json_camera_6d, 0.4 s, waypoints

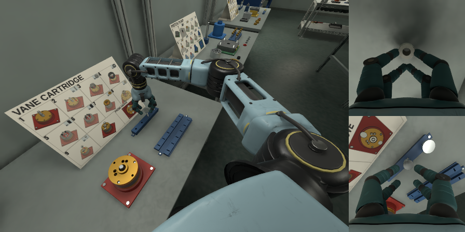R -139 -35 652, 0 65 76, 96 -22 18, 28, tips 18 -22 131, 19 22 131, -19 22 131, -19 -22 131. L -599 327 405, -1 65 76, -73 -53 44, 26, tips 18 20 131, 19 -22 131, -19 -6 131, -19 5 131. Base. Camera 572, 0 -65 -76
{"right": {"position": [-0.139, -0.035, 0.652], "rotation": [-0.281, -0.729, 0.625, 0.960, -0.215, 0.180], "gripper": 0.028, "thumb": [0.018, -0.022, 0.131], "index": [0.019, 0.022, 0.131], "middle": [-0.019, 0.022, 0.131], "ring": [-0.019, -0.022, 0.131]}, "left": {"position": [-0.599, 0.327, 0.405], "rotation": [-0.684, 0.550, -0.480, -0.730, -0.526, 0.437], "gripper": 0.026, "thumb": [0.018, 0.020, 0.131], "index": [0.019, -0.022, 0.131], "middle": [-0.019, -0.006, 0.131], "ring": [-0.019, 0.005, 0.131]}, "base": [0.000, 0.000, 0.000]}

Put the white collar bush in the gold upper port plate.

{"right": {"position": [-0.139, -0.035, 0.653], "rotation": [-0.281, -0.729, 0.625, 0.960, -0.215, 0.180], "gripper": 0.028, "thumb": [0.018, -0.022, 0.131], "index": [0.019, 0.022, 0.131], "middle": [-0.019, 0.023, 0.131], "ring": [-0.019, -0.023, 0.131]}, "left": {"position": [-0.443, 0.251, 0.410], "rotation": [-0.684, 0.554, -0.475, -0.730, -0.521, 0.443], "gripper": 0.011, "thumb": [0.018, 0.010, 0.127], "index": [0.019, -0.004, 0.125], "middle": [-0.019, 0.012, 0.122], "ring": [-0.019, -0.012, 0.122]}, "base": [0.000, 0.000, 0.000]}
